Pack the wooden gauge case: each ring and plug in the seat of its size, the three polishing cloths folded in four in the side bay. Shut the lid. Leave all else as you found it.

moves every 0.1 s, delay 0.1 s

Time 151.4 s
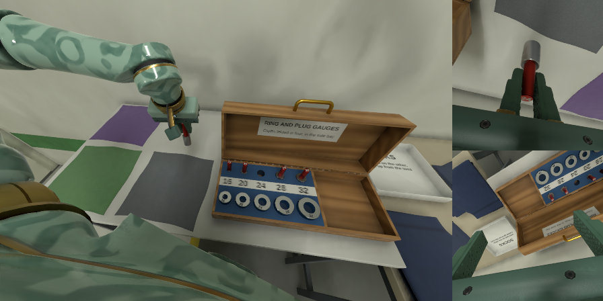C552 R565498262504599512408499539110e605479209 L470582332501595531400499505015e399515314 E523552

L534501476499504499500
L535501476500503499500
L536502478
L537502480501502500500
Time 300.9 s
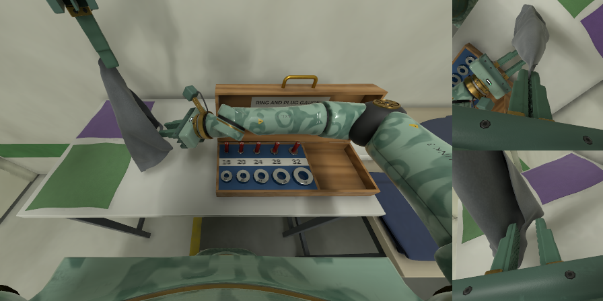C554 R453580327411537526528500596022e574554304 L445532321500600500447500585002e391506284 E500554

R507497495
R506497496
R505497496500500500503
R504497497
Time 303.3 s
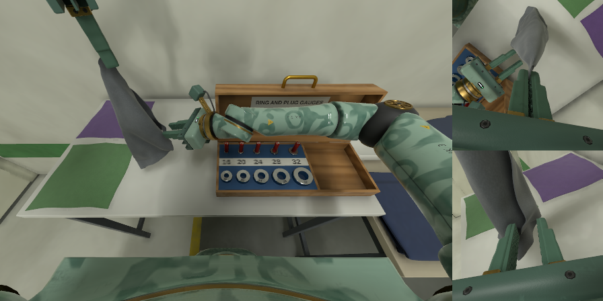C554 R456579325411537526528500596025e577554304 L445532321500600500447500585002e391506284 E500554

hold
hold
hold
hold
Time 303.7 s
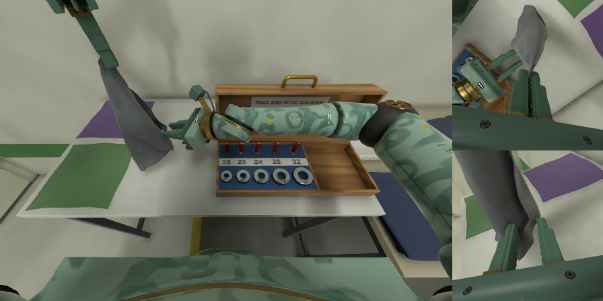C554 R456579325411537526528500596025e577554304 L445532321500600500447500585002e391506284 E500554

hold
hold
hold
hold
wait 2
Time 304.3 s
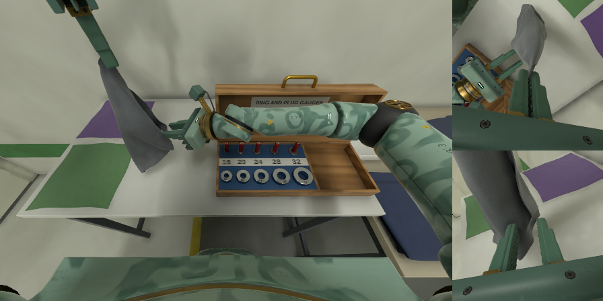C554 R456579325411537526528500596025e577554304 L445532321500600500447500585002e391506284 E500554

hold
hold
hold
hold
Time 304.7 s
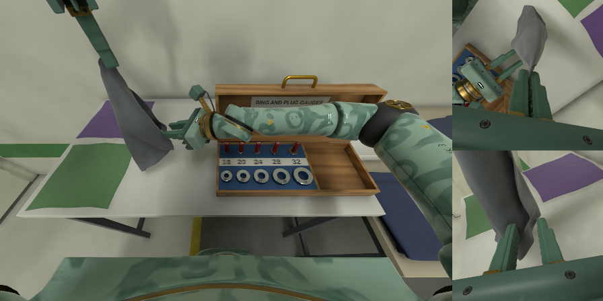C554 R456579325411537526528500596025e577554304 L445532321500600500447500585002e391506284 E500554

hold
R499500500
R497501500
R495502501
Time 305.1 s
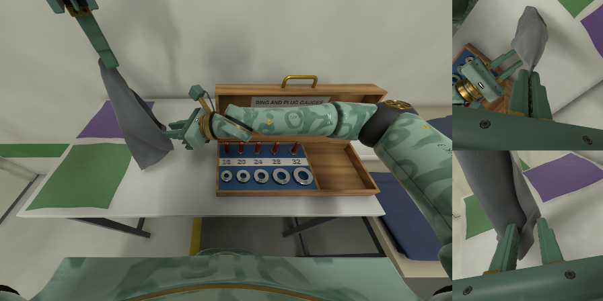C554 R456579326411537526528500596025e576554304 L445532321500600500447500585002e391506284 E500554

R493503501
R492503501
R493503501
R494502502
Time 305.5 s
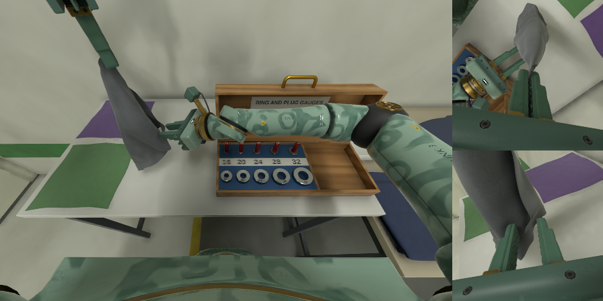C554 R453581326411537526528500596025e573555304 L445532321500600500447500585002e391506284 E500554

R495502501
R496502500
R497501500500500500497
hold
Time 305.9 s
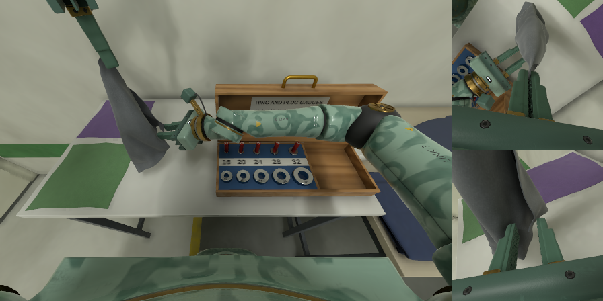C554 R451582327411537526528500596022e571556304 L445532321500600500447500585002e391506284 E500554

hold
hold
hold
hold
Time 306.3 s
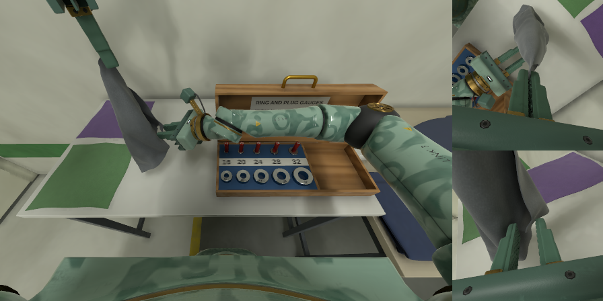C554 R451582327411537526528500596022e571556304 L445532321500600500447500585002e391506284 E500554

R500500500500500500503
hold
hold
hold
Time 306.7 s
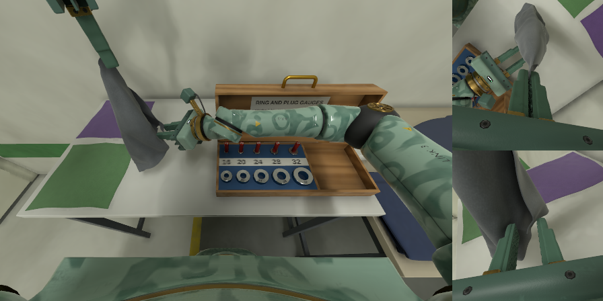C554 R451582327411537526528500596025e571556304 L445532321500600500447500585002e391506284 E500554

R500499499501500500497
hold
hold
hold
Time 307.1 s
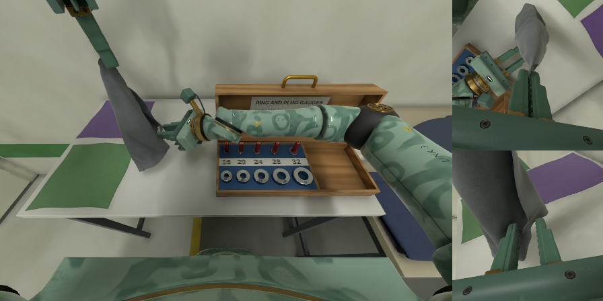C554 R451582327411537526528500596022e571556304 L445532321500600500447500585002e391506284 E500554

hold
hold
R500500500500500500503
L500499499500499500500
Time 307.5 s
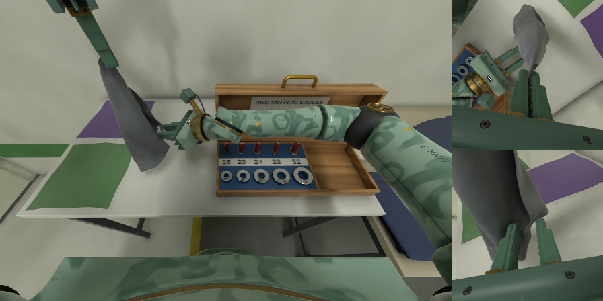C554 R451582327411537526528500596025e571556304 L445532321500600500447500585002e391506284 E500554

R499500501 L500499499500497500500
R498500502500500500497 L500499499500495500500
R497501502 L500500500500493500500
R497501502 L501500500501492500500
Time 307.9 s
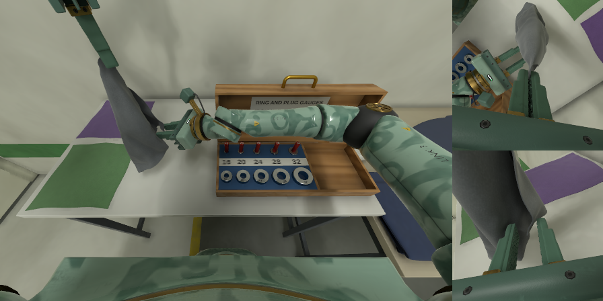C554 R450582328411537526528500596022e570556305 L445532321500600500441500581002e391506285 E500554

R497501503 L501499500501491500500
R497501504e496496502 L500499499500491500500
R497501503e495495502 L500500499500492499500
R497501502 L500500499500494499500
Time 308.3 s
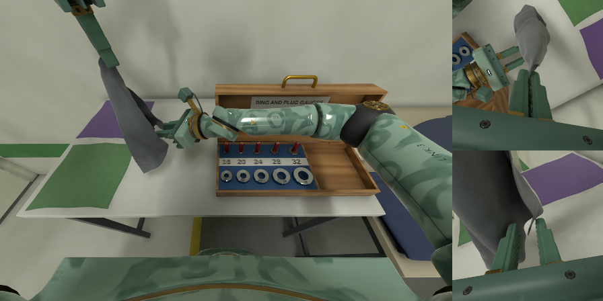C554 R449583329411537526528500596022e569555305 L445532321500600500431500573002e391507285 E500554

R497500502500500500503 L500499499500494500500
L500499499500495500500
R499500501 L500499500500497500500
L500500500
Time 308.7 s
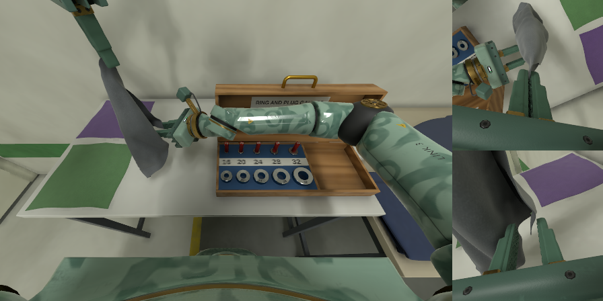C554 R448583330411537526528500596025e568554305 L445532321500600500427500568002e391508285 E500554

hold
hold
hold
hold
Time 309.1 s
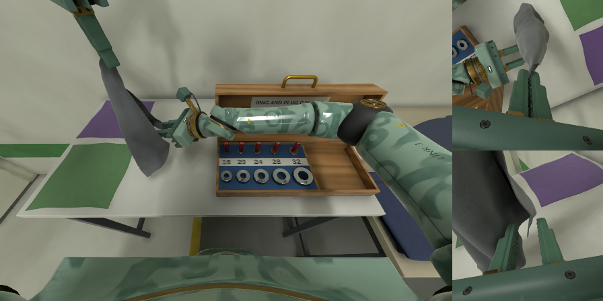C554 R448583330411537526528500596025e567554305 L445532322500600500427500568002e391508285 E500554

hold
hold
hold
hold
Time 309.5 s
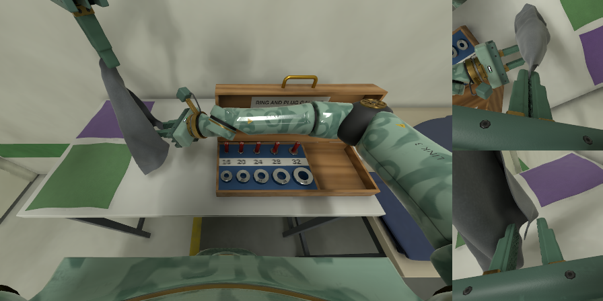C554 R448583330411537526528500596025e567554305 L445532322500600500427500568002e391508285 E500554

hold
hold
hold
hold
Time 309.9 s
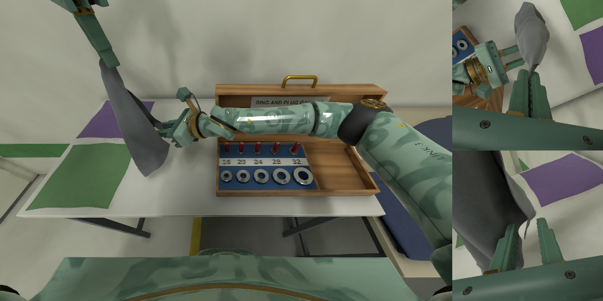C554 R448583330411537526528500596025e567554305 L445532322500600500427500568002e391508285 E500554

hold
hold
hold
hold
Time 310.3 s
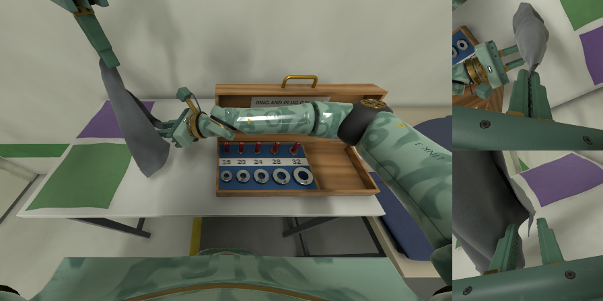C554 R448583330411537526528500596025e567554305 L445532322500600500427500568002e391508285 E500554

hold
hold
hold
hold
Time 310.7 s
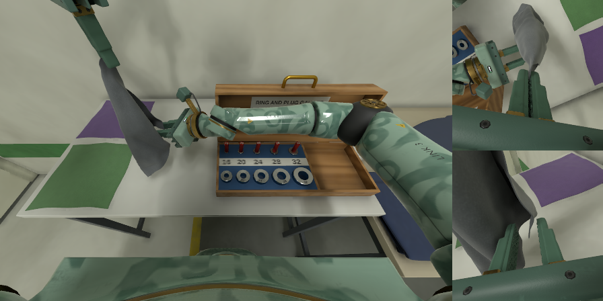C554 R448583330411537526528500596025e567554305 L445532322500600500427500568002e391508285 E500554

hold
hold
hold
hold
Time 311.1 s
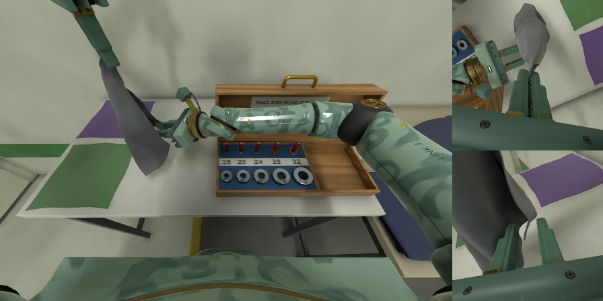C554 R448583330411537526528500596025e567554305 L445532322500600500427500568002e391508285 E500554

hold
hold
R499500500500500500487
R498500501500500500476
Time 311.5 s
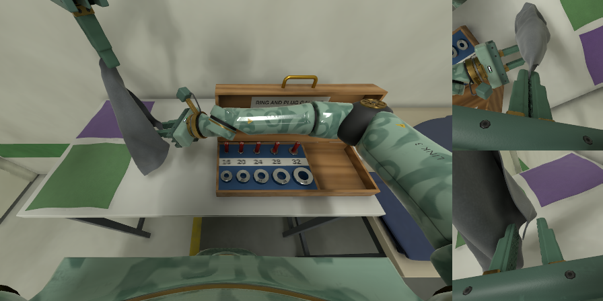C554 R448583330411537526528500596012e567554305 L445532322500600500427500568002e391508285 E500554

hold
R499500500
hold
hold
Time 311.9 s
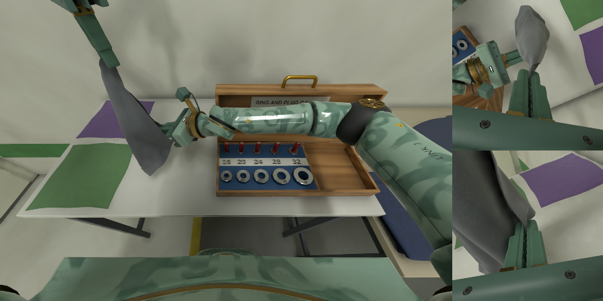C554 R447583331411537526528500596002e567554305 L445532322500600500427500568002e391508285 E500554

hold
hold
hold
hold
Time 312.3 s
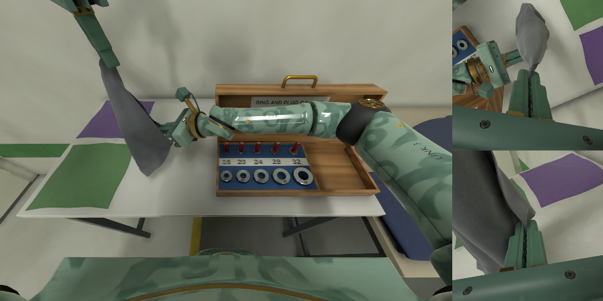C554 R447583331411537526528500596002e567554305 L445532322500600500427500568002e391508285 E500554

hold
hold
hold
hold
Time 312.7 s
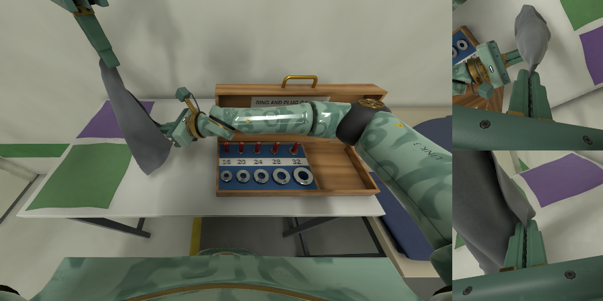C554 R447583331411537526528500596002e567554305 L445532322500600500427500568002e391508285 E500554

hold
hold
hold
hold
